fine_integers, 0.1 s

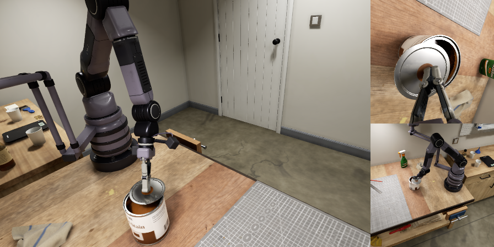R 217 -344 1008, -9 -49 -87, -15 -85 50, 0. Camera 373 -790 1418, -6 88 -46, 99 1 -11
21693,-34370,100764,26128,-2286,-670,0

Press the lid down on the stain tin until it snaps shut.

21677,-34510,100264,26172,-2281,-676,0
